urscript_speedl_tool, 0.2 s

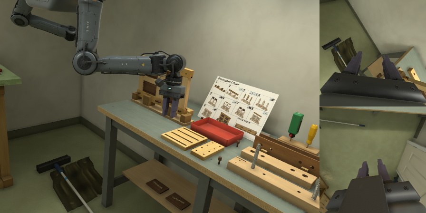R 87 411 1051, -1 99 -13, 85 -6 -53, 28. L -417 414 1909, 24 79 57, 96 -30 0, 58. Base. Camera 1452, 4 34 94, 99 -12 0

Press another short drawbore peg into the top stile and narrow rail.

speedl(in_tool([-0.159, 0.175, 0.055, 0.13, -0.32, -0.04]), a=5) # right
rq_move(178) # right
speedl(in_tool([0.000, 0.000, 0.000, 0.00, 0.00, 0.00]), a=5) # left
rq_move(99) # left
set_base([0.000, 0.000, 0.00])
